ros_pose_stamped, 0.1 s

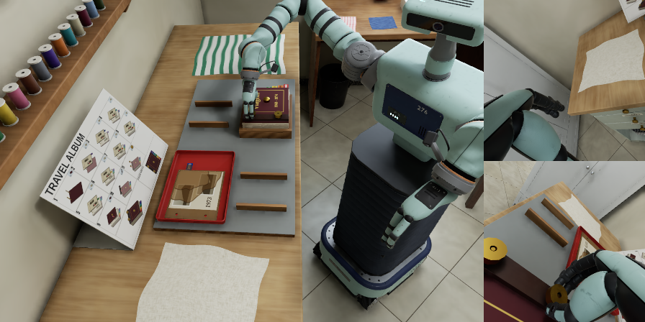R 416 -379 1014, 0 1 -100, 77 64 0, 18, tips 13 24 104, 19 55 105, 5 54 105. L 497 259 1205, 0 0 -100, -100 0 0, 81, tips 13 10 103, 18 -89 104, 3 -90 105. Base. Camera 903 391 1798, -32 -58 -75, -82 56 -8
right_pose: {position: {x: 0.4160, y: -0.3786, z: 1.0136}, orientation: {x: -0.423, y: -0.906, z: -0.003, w: 0.004}}
right_gripper: {position: 0.0181}
right_thumb: {thumb_x: 0.0127, thumb_y: 0.0238, thumb_z: 0.1040}
right_index: {index_x: 0.0194, index_y: 0.0553, index_z: 0.1047}
right_middle: {middle_x: 0.0055, middle_y: 0.0537, middle_z: 0.1052}
left_pose: {position: {x: 0.4973, y: 0.2586, z: 1.2051}, orientation: {x: 0.708, y: -0.707, z: -0.001, w: 0.001}}
left_gripper: {position: 0.0806}
left_thumb: {thumb_x: 0.0127, thumb_y: 0.0103, thumb_z: 0.1033}
left_index: {index_x: 0.0178, index_y: -0.0890, index_z: 0.1043}
left_middle: {middle_x: 0.0035, middle_y: -0.0895, middle_z: 0.1052}
base: {forward: 0.0000, left: 0.0000, turn_left: 0.000}

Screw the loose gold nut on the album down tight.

right_pose: {position: {x: 0.4151, y: -0.3782, z: 1.0140}, orientation: {x: -0.419, y: -0.908, z: -0.003, w: 0.004}}
right_gripper: {position: 0.0054}
right_thumb: {thumb_x: 0.0127, thumb_y: 0.0228, thumb_z: 0.1040}
right_index: {index_x: 0.0194, index_y: 0.0563, index_z: 0.1047}
right_middle: {middle_x: 0.0055, middle_y: 0.0547, middle_z: 0.1052}
left_pose: {position: {x: 0.4972, y: 0.2590, z: 1.2051}, orientation: {x: 0.708, y: -0.707, z: 0.000, w: 0.001}}
